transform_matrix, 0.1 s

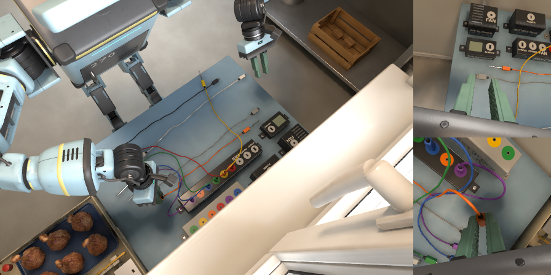R 579 -178 141, 31 4 -95, 76 -61 22, 12. L 474 332 199, 57 -7 -82, -10 -99 1, 22. Base. Camera 780 -191 991, -28 27 -92, 64 77 3
right matrix: 0.574 0.758 0.309 0.579 0.788 -0.614 0.042 -0.178 0.222 0.219 -0.950 0.141; gripper: 0.012
left matrix: 0.817 -0.104 0.567 0.474 -0.081 -0.995 -0.066 0.332 0.571 0.008 -0.821 0.199; gripper: 0.022
base: 0.000 0.000 0.000

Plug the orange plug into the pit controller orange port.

right matrix: 0.623 0.625 0.471 0.597 0.611 -0.764 0.206 -0.129 0.489 0.159 -0.858 0.162; gripper: 0.000
left matrix: 0.818 -0.104 0.566 0.474 -0.081 -0.995 -0.065 0.332 0.570 0.008 -0.821 0.199
